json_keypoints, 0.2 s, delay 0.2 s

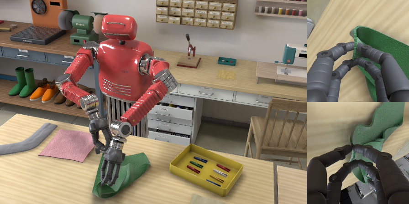R 579 266 81, 22 55 -81, -30 82 48, 0, tips 18 -18 145, 18 -1 144, -18 4 147, -18 -5 148. L 770 411 77, 58 6 -81, -49 -77 -41, 0, tips 17 0 145, 18 -10 146, -18 -4 147, -18 5 146. Camera 1613 1100 1074, -76 -43 -49, -50 87 2
{"right": {"points": [552.2, 199.8, 177.6, 581.9, 257.3, 76.1, 575.8, 274.1, 85.8], "thumb": [17.6, -17.7, 144.9], "index": [18.4, -1.4, 144.2], "middle": [-18.4, 4.4, 147.4], "ring": [-18.4, -4.6, 147.6]}, "left": {"points": [700.6, 404.0, 174.9, 765.3, 403.4, 73.3, 775.1, 418.8, 81.5], "thumb": [17.2, 0.1, 144.9], "index": [18.4, -9.9, 145.7], "middle": [-18.4, -4.3, 146.8], "ring": [-18.4, 4.9, 146.4]}}

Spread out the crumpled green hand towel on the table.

{"right": {"points": [554.7, 192.9, 177.1, 583.1, 249.7, 74.8, 579.1, 266.4, 84.9], "thumb": [18.0, 7.9, 132.2], "index": [18.4, -34.5, 118.3], "middle": [-18.4, -36.0, 115.9], "ring": [-18.4, 36.0, 116.0]}, "left": {"points": [702.4, 405.0, 156.8, 771.0, 404.1, 57.8, 780.9, 419.1, 66.6], "thumb": [19.0, -25.0, 127.6], "index": [18.4, 28.2, 119.7], "middle": [-18.4, 34.8, 116.7], "ring": [-18.4, -33.4, 117.1]}}
